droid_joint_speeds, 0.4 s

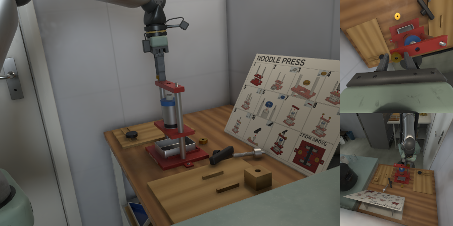R joints 8 24 -3 80 1 76 21, 579 -91 245, 0 0 -100, -52 -85 0, 42. Torso joints 377. Base. Camera 10 -795 395, 61 73 -29, 74 -66 -10

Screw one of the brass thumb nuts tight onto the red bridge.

[0.25, 0.00, 0.36, 0.00, -0.15, 0.00, -1.96, 0.62, 0.000, 0.000, 0.000, 0.000]
